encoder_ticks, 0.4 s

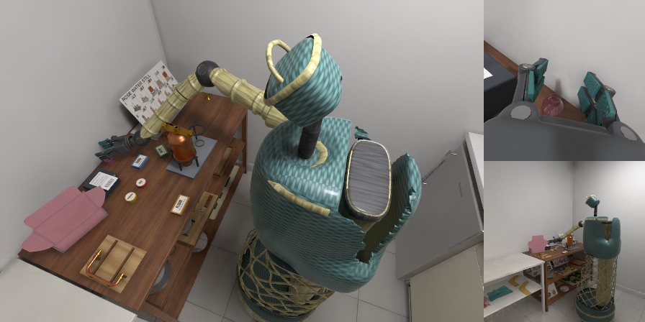R joints 97 24 46 77 -36 27 152, 1052 -64 105, 85 46 -25, 47 -88 0, 66. Torso joints 669. Base. Camera 52 490 1091, 23 -58 -78, -94 -35 -1
3151,2325,2570,2929,1638,2360,3774,66,669,0,0,2048

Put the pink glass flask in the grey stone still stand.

3141,2328,2574,2930,1631,2368,3774,66,669,0,0,2048
